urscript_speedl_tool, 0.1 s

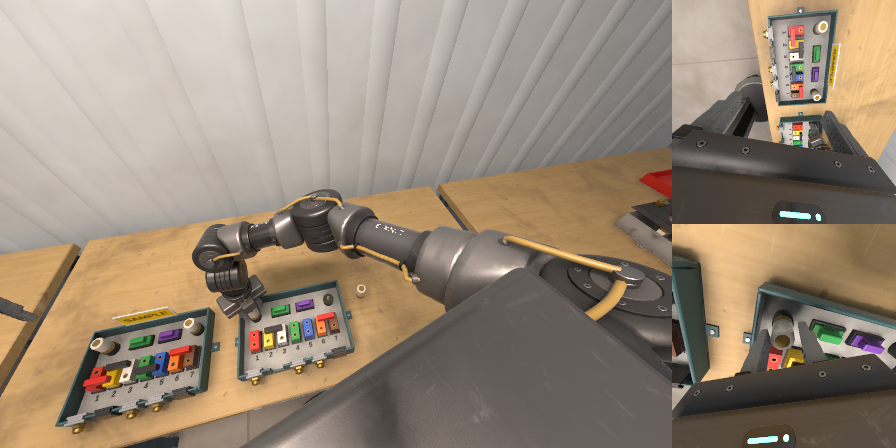R -248 692 269, 0 100 0, 75 0 66, 39. L -506 384 79, 0 100 0, 7 0 100, 110. Base. Head -28 49. Camera 757, 0 75 66, 100 0 0

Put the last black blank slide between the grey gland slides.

speedl(in_tool([-0.003, 0.080, -0.096, 0.00, 0.00, 0.00]), a=5) # right
rq_move(165) # right
speedl(in_tool([0.000, 0.000, 0.000, 0.00, 0.00, 0.00]), a=5) # left
rq_move(0) # left
set_base([0.000, 0.000, 0.00])
set_head([0.00, 0.00])
